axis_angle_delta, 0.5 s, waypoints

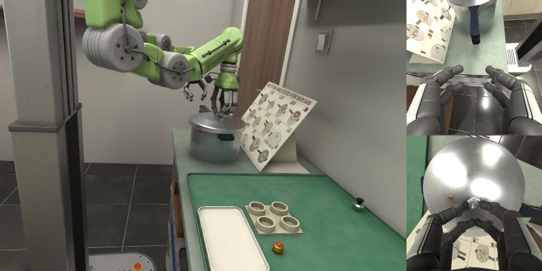R 442 95 168, 0 0 -100, -32 95 0, 18, tips 18 -17 146, 18 17 146, -18 7 143, -18 -5 142. L 403 444 152, 12 -66 -74, -99 -2 -14, 40, tips 18 28 147, 18 -28 147, -18 -28 146, -18 28 146. Base. Camera 163 -843 409, 21 92 -33, 98 -19 10

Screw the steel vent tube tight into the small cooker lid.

right position: -0.5 -1.9 -0.2; rotation: 0.00 -0.01 -1.00 66.7; gripper: 0.3; thumb: 0.0 1.3 -0.5; index: 0.0 -1.9 -0.8; middle: 0.0 -0.7 -0.3; ring: 0.0 0.7 -0.3
left position: 0.0 0.0 0.0; gripper: 4.0; index: 0.0 0.0 0.0; middle: 0.0 0.0 0.0; ring: 0.0 0.0 0.0
base: 0.0 0.0 0.0
